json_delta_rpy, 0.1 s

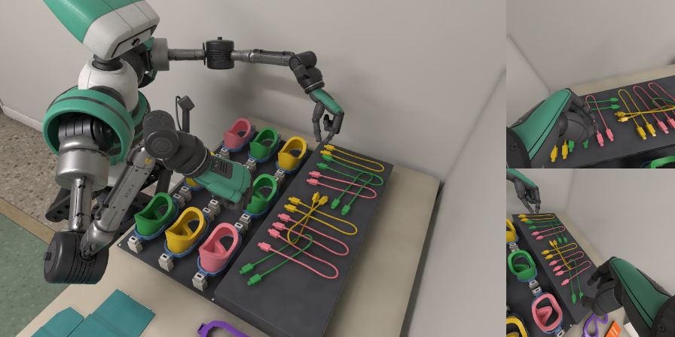R 410 -417 231, -3 16 -99, 100 -7 -4, 12, tips 15 28 125, 16 65 125, 6 44 74, -10 40 66, -21 39 60. L 660 -109 142, -18 -41 -89, -91 41 0, 0, tips 15 -37 124, 16 -57 126, 6 -44 74, -10 -40 66, -21 -39 59. Base. Camera 437 -883 740, 2 74 -67, 100 -3 0

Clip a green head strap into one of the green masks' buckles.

{"right": {"position": {"x": 13.3, "y": 3.2, "z": -8.0}, "rotation": {"roll": 2.9, "pitch": 1.1, "yaw": -1.7}}}
